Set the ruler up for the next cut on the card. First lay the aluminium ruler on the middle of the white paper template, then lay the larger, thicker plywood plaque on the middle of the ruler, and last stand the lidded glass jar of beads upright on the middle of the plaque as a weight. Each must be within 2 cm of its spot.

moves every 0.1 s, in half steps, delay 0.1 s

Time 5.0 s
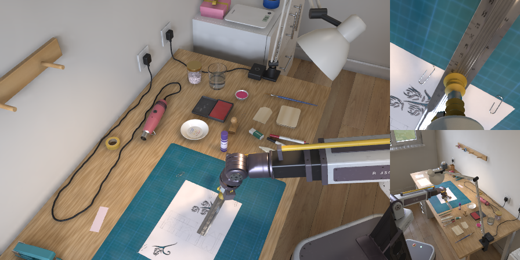C547 R513765420480597510596518520000e546712412

hold
hold
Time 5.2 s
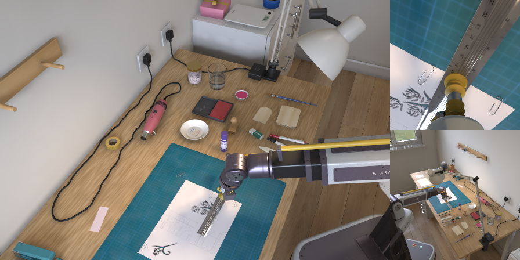C547 R513765420480598510596518520000e546712412

R489486490
R479472478500500500500
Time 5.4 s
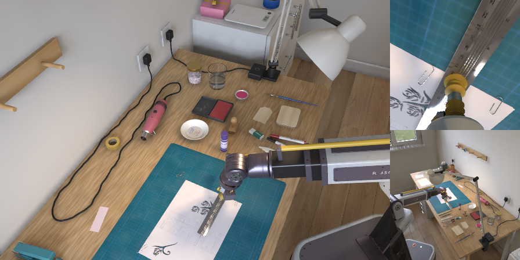C547 R513765420480598510596517520000e546712412

R461468456498500497500
R446474439496500493500
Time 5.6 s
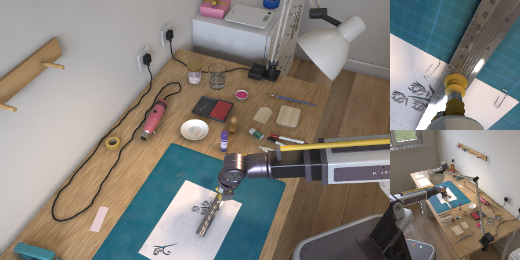C547 R510761417481598510597517520000e542708409

R434486428495500489500
R431494423494500487500
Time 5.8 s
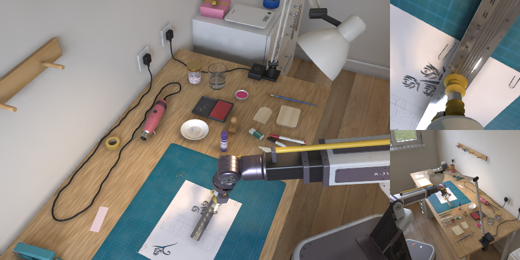C547 R506759412483598509597515519000e539707406

R433502426494500490500
R438506430495500492500
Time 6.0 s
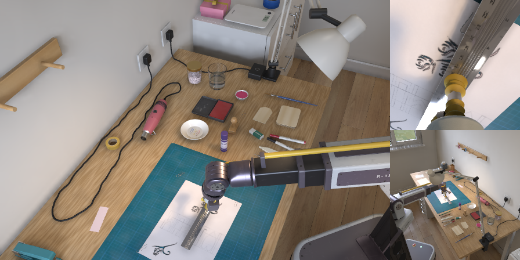C547 R499759404487599507597511519000e530707400

R452512445496500493500
R466514460497500495500
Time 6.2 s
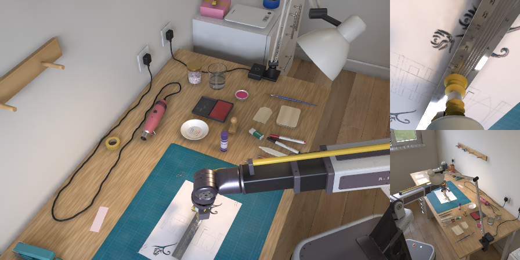C547 R493759397490599506598509519000e522707395

R483510480
hold
